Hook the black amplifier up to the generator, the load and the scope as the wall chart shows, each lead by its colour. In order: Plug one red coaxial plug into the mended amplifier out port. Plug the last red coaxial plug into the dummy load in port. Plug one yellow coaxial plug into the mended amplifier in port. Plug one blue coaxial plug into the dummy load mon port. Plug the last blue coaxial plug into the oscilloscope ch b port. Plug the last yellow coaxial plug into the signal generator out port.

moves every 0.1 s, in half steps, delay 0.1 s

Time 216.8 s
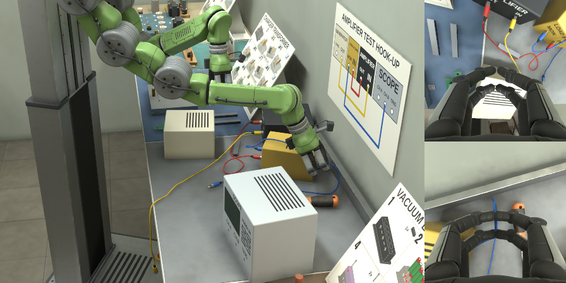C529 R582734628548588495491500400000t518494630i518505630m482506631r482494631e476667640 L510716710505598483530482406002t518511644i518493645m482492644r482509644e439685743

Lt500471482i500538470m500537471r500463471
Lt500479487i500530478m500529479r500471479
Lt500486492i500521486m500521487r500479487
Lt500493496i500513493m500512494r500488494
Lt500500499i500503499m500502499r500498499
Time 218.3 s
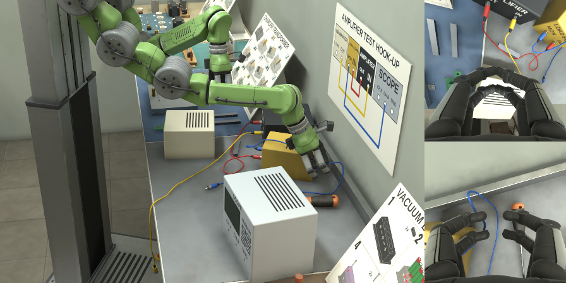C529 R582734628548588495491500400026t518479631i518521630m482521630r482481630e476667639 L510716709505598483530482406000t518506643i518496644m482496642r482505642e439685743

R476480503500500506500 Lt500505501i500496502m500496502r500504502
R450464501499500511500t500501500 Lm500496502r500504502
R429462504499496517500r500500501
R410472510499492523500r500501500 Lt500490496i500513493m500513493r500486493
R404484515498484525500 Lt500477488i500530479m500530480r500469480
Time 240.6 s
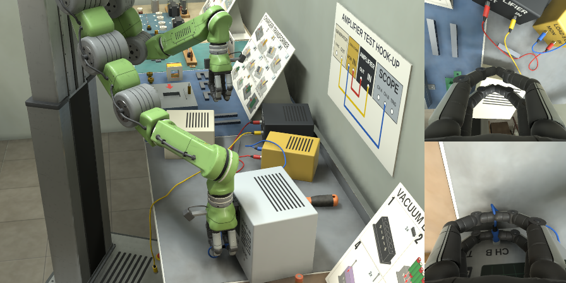C529 R509746553502600501478500598000t518495629i518504629m482511629r482489629e455673608 L510716709505598483530482406000t518507643i518496644m482495643r482506642e439685743

hold
Lt500493497i500510495m500510495r500490495
Lt500480490i500527482m500528483r500472483
Lt500471482i500538469m500539470r500461471
Lt500477487i500531477m500531478r500469479
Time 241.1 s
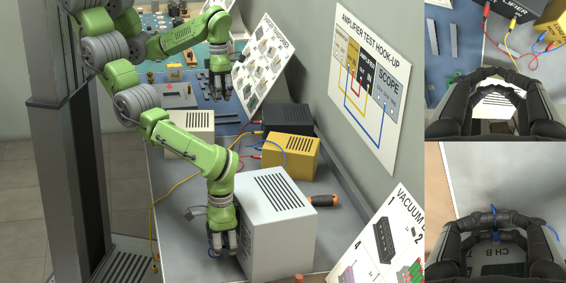C529 R509746553502600501478500598000t518495629i518504629m482511629r482489629e455673608 L510716709505598483530482406000t518507642i518497643m482495642r482506642e439685743

Lt500485491i500523485m500523486r500477486
Lt500492495i500514492m500514492r500486493
Lt500499499i500505498m500505498r500496498
Lt500505502i500496503m500496503r500504503
Li500495502m500496502r500504502
Li500496502
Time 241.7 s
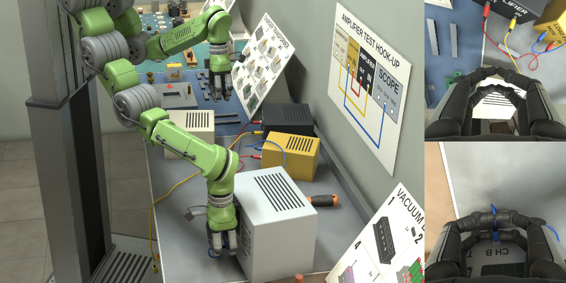C529 R509746553502600501478500598000t518495629i518504629m482511629r482489629e455673608 L510716709505598483530482406000t518510644i518494645m482493644r482508644e439685743

Lt500491496i500511494m500512494r500488494
Lt500478488i500529481m500529481r500471482
Lt500471482i500538470m500537471r500463471
Lt500479487i500530478m500529478r500471479
Lt500486492i500522486m500521487r500479487
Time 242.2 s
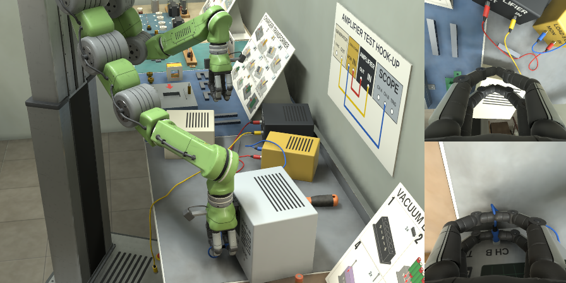C529 R509746553502600501478500598000t518495629i518504629m482511629r482489629e455673608 L510716709505598483530482406000t518506643i518496643m482495642r482505642e439685743

Lt500493496i500513493m500512494r500489494
Lt500500499i500503499m500502499r500498499
Lt500505501i500496502m500495502r500505502
Li500496502
hold
Lt500490496i500513493m500514493r500486493
Lt500478489i500530480m500531481r500470481
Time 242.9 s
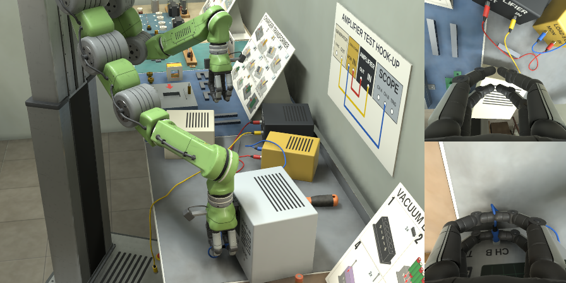C529 R509746553502600501478500598000t518495629i518504629m482511629r482489629e455673608 L510716709505598483530482406002t518511643i518493645m482491644r482510644e439685743

Lt500472483i500538470m500538471r500462472
Lt500479488i500530479m500530480r500470480
Lt500486492i500522486m500521487r500479487
Lt500493496i500513493m500512494r500488494
Lt500500499i500503499m500503499r500497499
Lt500505501i500496502m500496502r500504502
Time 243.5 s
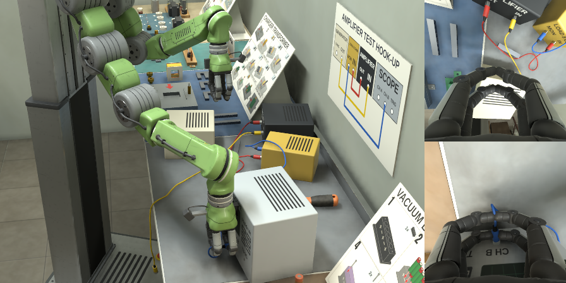C529 R509746553502600501478500598000t518495629i518504629m482511629r482489629e455673608 L510716709505598483530482406000t518507643i518496643m482495643r482506642e439685743

Li500496502m500496502r500504502
hold
Lt500490496i500514493m500513493r500486493
Lt500478488i500530479m500530480r500470480
Lt500472483i500538470m500537471r500463471
